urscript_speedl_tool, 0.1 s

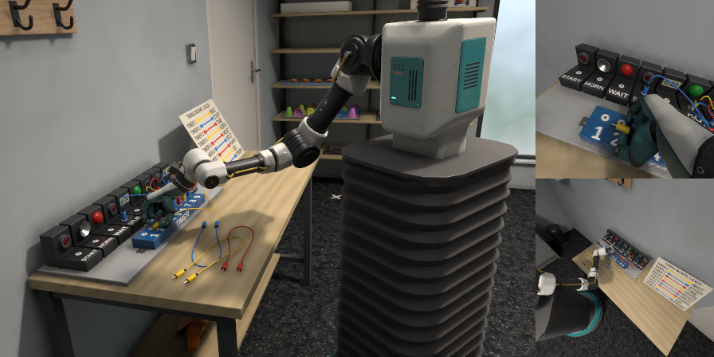R -339 541 1112, -13 91 -40, -95 0 31, 11, tips 18 28 106, 18 66 108, 6 44 74, -10 40 66, -22 39 59. Base. Camera 1307, -1 34 94, 100 3 0

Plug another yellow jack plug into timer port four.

speedl(in_tool([-0.010, -0.001, 0.015, 0.00, 0.00, 0.00]), a=5)
rq_move(225)
set_thumb([0.000, 0.000, 0.000])
set_index([0.000, 0.000, 0.000])
set_middle([0.000, 0.000, 0.000])
set_ring([0.000, 0.000, 0.000])
set_little([0.000, 0.000, 0.000])
set_base([0.000, 0.000, 0.00])
